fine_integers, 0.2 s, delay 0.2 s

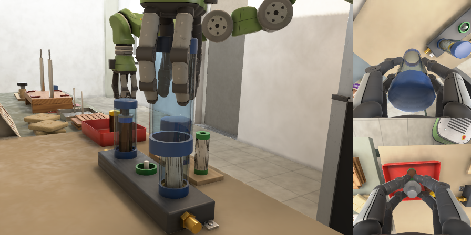R 563 -380 132, -1 0 -100, -34 94 1, 3, tips 19 -10 144, 18 10 145, -18 11 144, -18 -12 145. L 540 328 252, 0 0 -100, -41 -91 0, 36, tips 18 26 145, 18 -26 145, -18 -26 145, -18 26 145. Base. Camera 617 707 300, -21 -95 -21, -98 21 3
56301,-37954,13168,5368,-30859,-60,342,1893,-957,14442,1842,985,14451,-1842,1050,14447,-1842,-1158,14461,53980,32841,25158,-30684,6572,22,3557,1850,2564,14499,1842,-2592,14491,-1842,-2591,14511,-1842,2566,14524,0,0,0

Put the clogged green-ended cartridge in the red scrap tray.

56209,-37965,9865,5372,-30912,1,0,1897,-1065,14444,1842,1088,14459,-1842,1154,14449,-1842,-1259,14463,53949,32842,25203,-30683,6571,25,2056,1745,-1238,12494,2142,2706,10990,-1542,2706,10911,-1542,-2736,10824,5,4,1
